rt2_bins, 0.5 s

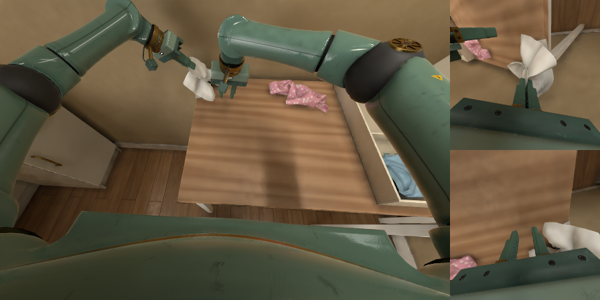R 593 22 60, 16 9 -98, -3 100 9, 28. L 683 157 104, 22 -64 -74, 41 75 -53, 2. Base. Head 3 64. Camera 168 4 460, 44 3 -90, 6 -100 0

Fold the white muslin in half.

0 148 167 111 133 133 85 191 128 128 128 128 128 128 255 128 128 128 128 128
